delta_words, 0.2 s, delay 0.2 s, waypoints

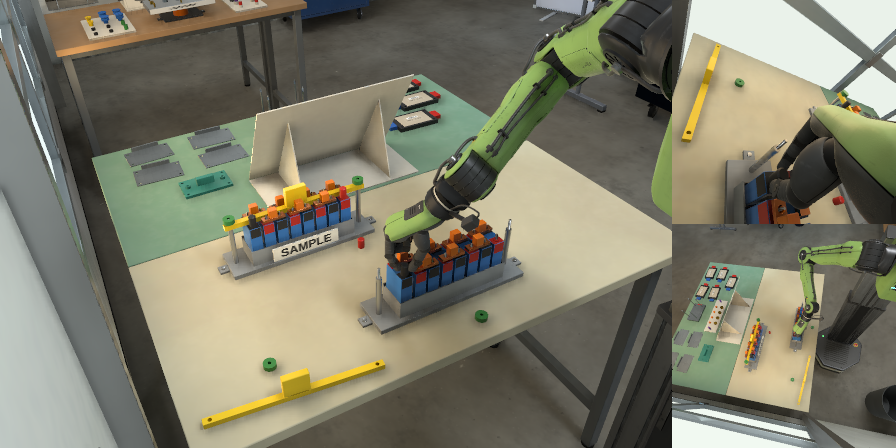R 97 747 856, -1 100 3, -99 -1 11, 4, tips 15 33 124, 16 58 125, 7 45 63, -10 43 56. Base. Camera 879, -3 60 80, 100 4 0

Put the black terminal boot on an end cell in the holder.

R right 0 cw 1 open 5t501496500i500504501m500500500r500499500 B499500500
